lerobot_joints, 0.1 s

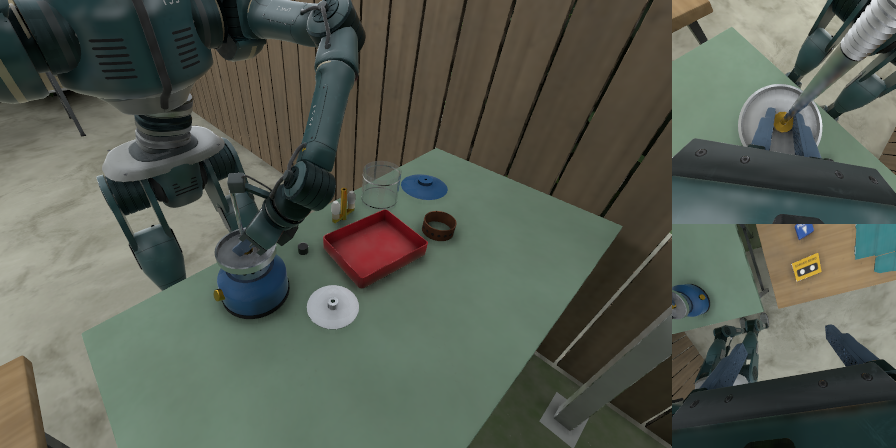R joints 154 -12 118 104 30 75 114, 323 -446 453, 0 0 -100, 0 -100 0, 110. L joints 93 7 -128 68 -25 68 65, 408 -17 143, -56 -36 -74, -55 84 1, 25. Torso joints 436. Base. Camera 858 -179 570, -58 50 -65, 65 76 0
{"right_j1.pos": 153.6, "right_j2.pos": -12.2, "right_j3.pos": 118.4, "right_j4.pos": 104.0, "right_j5.pos": 29.9, "right_j6.pos": 75.2, "right_j7.pos": 113.7, "right_grip.pos": 100, "left_j1.pos": 93.4, "left_j2.pos": 7.4, "left_j3.pos": -128.1, "left_j4.pos": 68.4, "left_j5.pos": -24.6, "left_j6.pos": 68.1, "left_j7.pos": 65.0, "left_grip.pos": 23, "t1.pos": 435.9, "forward.pos": 0.0, "left.pos": 0.0, "turn_left.pos": 0.0}

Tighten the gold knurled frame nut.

{"right_j1.pos": 153.6, "right_j2.pos": -12.3, "right_j3.pos": 118.4, "right_j4.pos": 104.1, "right_j5.pos": 29.9, "right_j6.pos": 75.2, "right_j7.pos": 113.6, "right_grip.pos": 100, "left_j1.pos": 92.9, "left_j2.pos": 6.7, "left_j3.pos": -127.7, "left_j4.pos": 66.9, "left_j5.pos": -25.3, "left_j6.pos": 70.3, "left_j7.pos": 62.9, "left_grip.pos": 17, "t1.pos": 435.9, "forward.pos": 0.0, "left.pos": 0.1, "turn_left.pos": 0.0}
